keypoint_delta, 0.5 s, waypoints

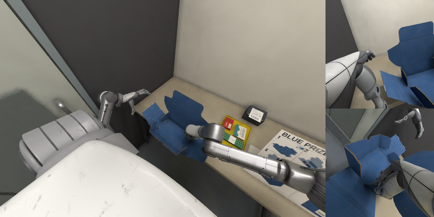R 185 661 313, 22 96 14, -81 10 58, 0, tips 17 40 134, 27 53 134, 6 54 134, -12 54 130. L -139 562 500, 53 85 -4, -58 32 -75, 104, tips 6 38 116, 25 -142 112, 7 -142 113, -12 -143 109. Base. Head 39 50. Camera 1506, 0 77 64, 100 0 0

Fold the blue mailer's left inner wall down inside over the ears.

R502504500499501498499501498t504527489i494485492m500496498r501495499 L493549498528479474514487487t500501498i500500500m500500500r500499499 B500500500
